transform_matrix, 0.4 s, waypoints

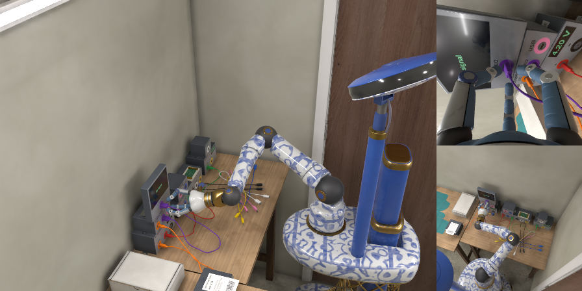R 666 149 1031, 96 6 -26, -26 39 -88, 32, tips 0 -23 147, 21 12 146, -22 12 146. Base. Camera 139 1453 2189, 20 -82 -54, -98 -21 -4
matrix: -0.047 -0.260 0.965 0.666 -0.919 0.389 0.060 0.149 -0.391 -0.884 -0.257 1.031; gripper: 0.032; thumb: 0.000 -0.023 0.147; index: 0.021 0.012 0.146; middle: -0.022 0.012 0.146
base: 0.000 0.000 0.000

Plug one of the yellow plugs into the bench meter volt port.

matrix: -0.051 -0.318 0.947 0.656 -0.953 0.298 0.049 0.151 -0.298 -0.900 -0.318 1.043; gripper: 0.028; thumb: 0.000 -0.022 0.146; index: 0.020 0.012 0.146; middle: -0.019 0.011 0.147
